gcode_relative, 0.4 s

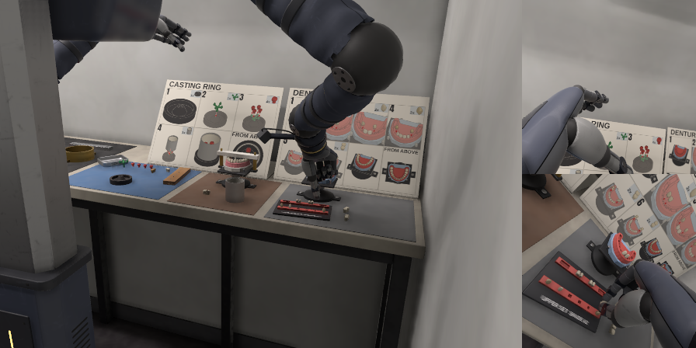R 362 -399 59, 1 -19 -98, 100 0 1, 0, tips 15 40 124, 16 56 125, 6 44 68, -10 41 61, -22 40 55. L 561 36 395, 39 -74 -55, -92 -26 -29, 96, tips 15 12 123, 21 -106 124, 4 -106 125, -13 -107 122, -28 -104 102. Base. Camera -594 -497 410, 92 23 -31, 25 -97 3

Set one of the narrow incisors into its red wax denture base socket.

T1 G91 G1 X49.7 Y-1.0 Z43.0 A0.2 B-1.8 C14.9 S0.0
T1 M100 (thumb) 0.1 1.1 0.2
